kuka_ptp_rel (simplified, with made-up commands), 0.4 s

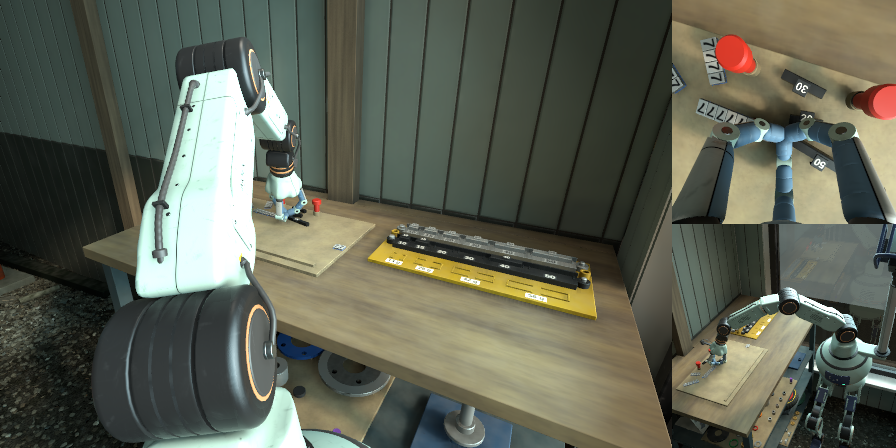R joints 62 44 70 15 41 124, 313 -624 16, 17 -30 -94, -95 20 -24, 0, tips 0 -7 134, 7 4 134, -7 4 134. Torso joints 166. Base. Camera -267 171 414, 43 -81 -40, -88 -47 0

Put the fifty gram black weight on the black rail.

PTP_REL {A1 1.62, A2 -2.27, A3 4.90, A4 1.82, A5 -2.11, A6 -3.31}
